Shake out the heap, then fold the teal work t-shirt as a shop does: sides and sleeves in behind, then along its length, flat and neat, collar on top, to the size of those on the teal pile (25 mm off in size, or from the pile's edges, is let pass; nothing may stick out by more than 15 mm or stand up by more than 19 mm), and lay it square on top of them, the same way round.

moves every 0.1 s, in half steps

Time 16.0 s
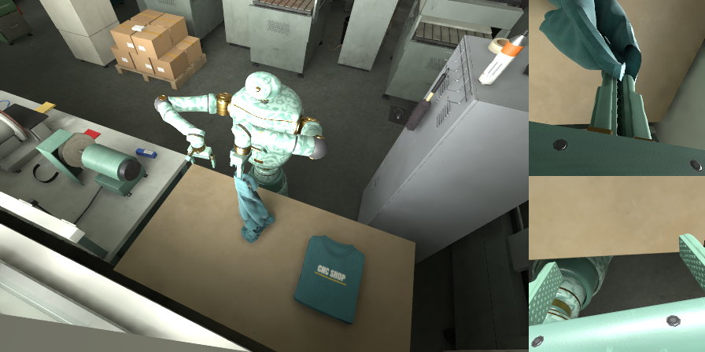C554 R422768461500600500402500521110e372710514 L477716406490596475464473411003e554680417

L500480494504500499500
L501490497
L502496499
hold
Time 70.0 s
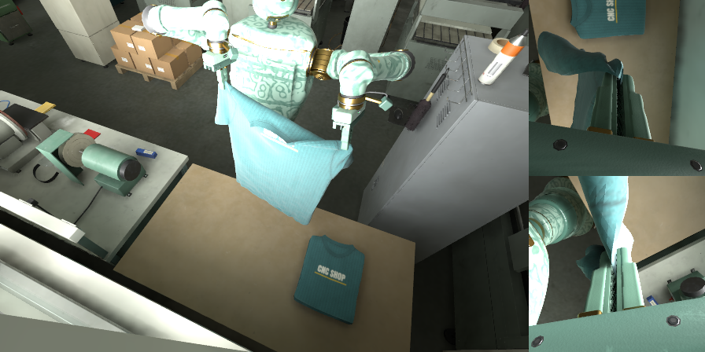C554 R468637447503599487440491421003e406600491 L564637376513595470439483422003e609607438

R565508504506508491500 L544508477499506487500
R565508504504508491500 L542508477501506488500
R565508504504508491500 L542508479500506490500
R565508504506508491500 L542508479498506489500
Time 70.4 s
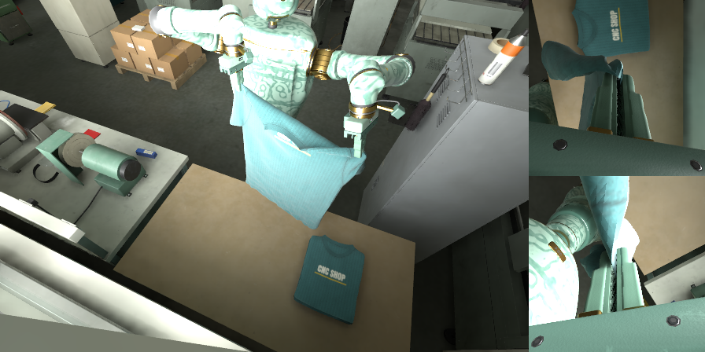C554 R482640448508599491435498424003e414598485 L573639370519593469435489425003e611610438

R565506504506508491500 L542508479499506487500
R567506505506508491500e539504474 L542508479501508488500
R567508505506508491500e541506472 L542508479501508488500
R565508502504508491500e542504477 L542508479499506487500
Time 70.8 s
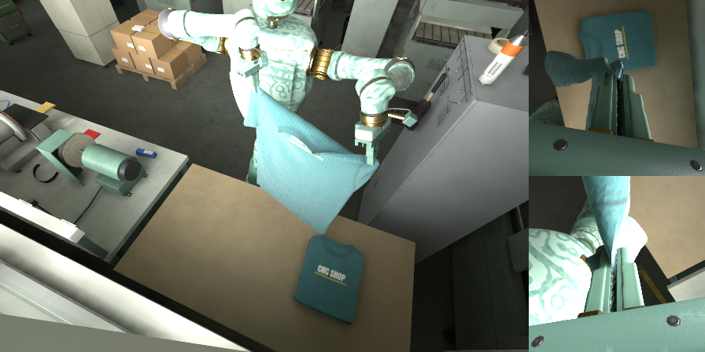C554 R497642449513599495430506429003e423598480 L582641365525592469430495429003e612613437

R565506502504508491500e542504479 L542508479499506487500
R565506502506508491500 L541508481501506488500
R565508502506506491500 L539506482500506490500
R563508502504506493500 L539508482498506489500
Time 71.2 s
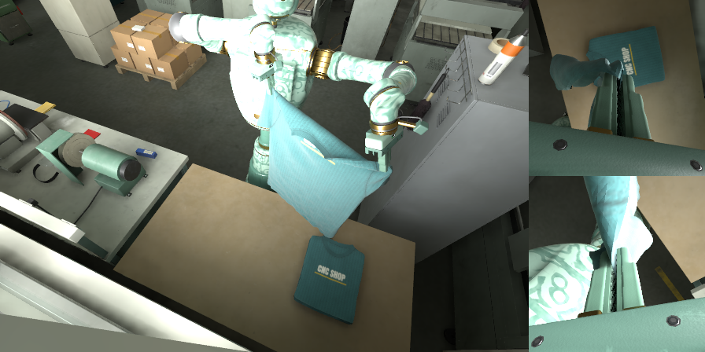C554 R511644450519598499427513433003e433599475 L591643360531589468426501432003e612615437

R559506503504508493500 L537506482498506489500
R551504501504506493500 L532506485500506490500
R543504501504504493500 L525504489500506492500
R533502501501504494500 L518502492499504494500
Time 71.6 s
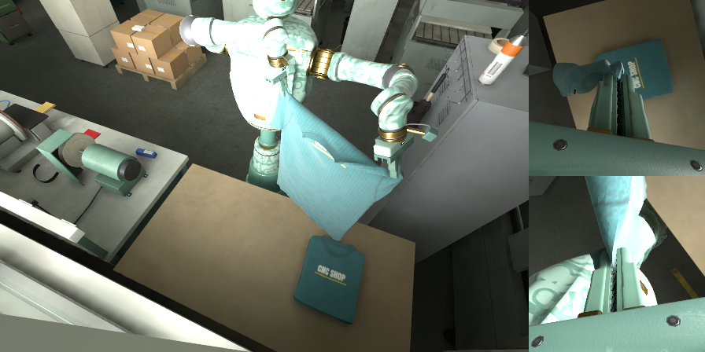C554 R523645450523597501425518437003e442600473 L598645356535587466424506436003e613618436

R526502502501504496500 L514502493499502494500
R518500502 L509500496
R510500500500502498500 L507498497500502498500
hold
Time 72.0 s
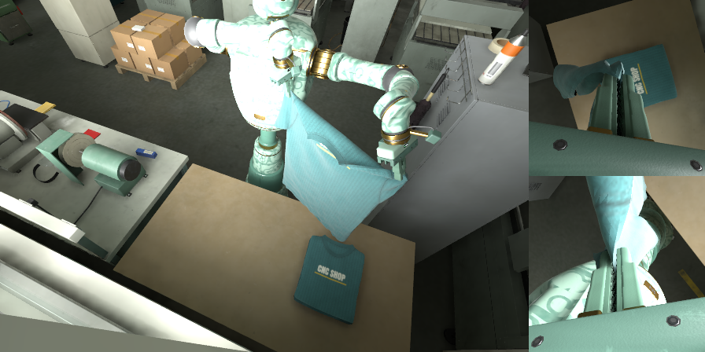C554 R527646450524597501424520438003e445600472 L601645355537586466423508436003e613618436

R500498502
hold
hold
L500500502
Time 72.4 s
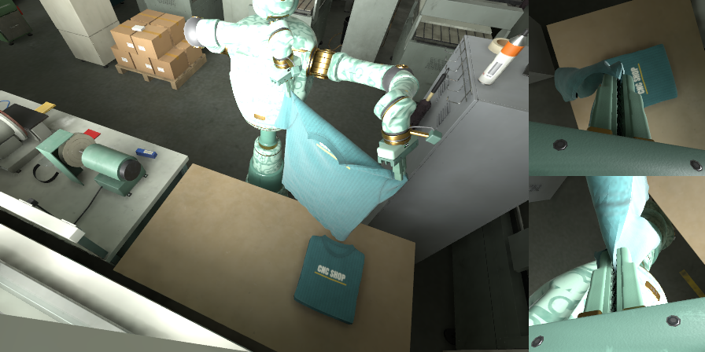C554 R527646450525597501424520439003e445601472 L601645355537586466423508437003e613618436

hold
hold
hold
B499502498
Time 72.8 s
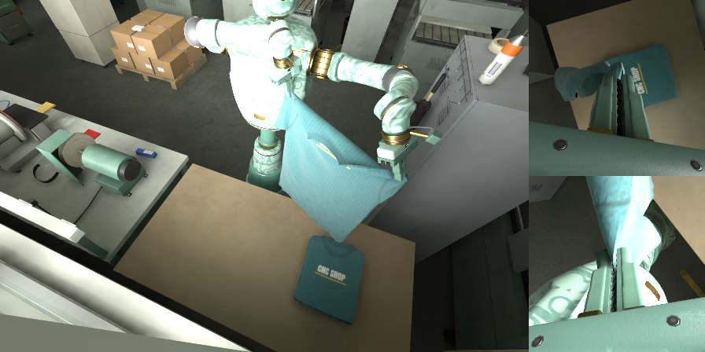C554 R527646450525597501424520439003e445600472 L601645355537586466423508437003e613618436

B498504495
B497506492
B496509489
B495512485
